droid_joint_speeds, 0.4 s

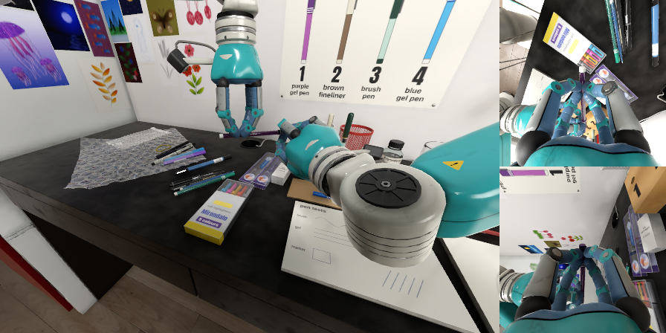R joints 71 30 -101 112 -32 -85 -21, 501 -22 139, 94 33 1, -23 67 -70, 7, tips 0 -10 121, 10 0 124, 0 11 123, -10 0 122. L joints 85 31 -70 83 -87 92 133, 474 69 149, -10 -2 -100, 42 91 -6, 5, tips 0 9 121, 10 0 122, 0 -10 122, -11 0 122. Torso joints 387. Camera 167 11 253, 86 11 -50, 12 -99 0

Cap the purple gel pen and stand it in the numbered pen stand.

[0.00, 0.00, 0.00, 0.00, 0.00, 0.00, 0.00, 1.00, 0.000, 0.000, 0.000, 0.000, 0.000, 0.000, 0.000, 0.000, 0.000, 0.000, 0.000, 0.000, -0.01, 0.03, 0.00, 0.04, 0.00, 0.00, 0.01, 1.00, 0.000, 0.023, 0.010, 0.024, 0.000, 0.015, 0.000, -0.026, 0.015, -0.025, 0.000, 0.015, 0.000]
